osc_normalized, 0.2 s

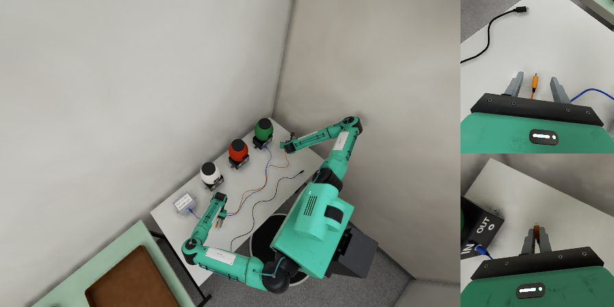R 396 -573 838, 27 -52 -81, -89 -46 0, 11. L 488 209 795, -21 64 -74, 95 31 1, 58. Base. Camera 210 264 2202, 32 -34 -88, -81 -59 -7

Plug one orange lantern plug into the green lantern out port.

[0.036, 0.038, -0.018, -0.024, 0.000, 0.219, 1.00, 0.000, 0.000, 0.000, 0.000, 0.000, 0.000, -0.06, 0.000, 0.000, 0.000]
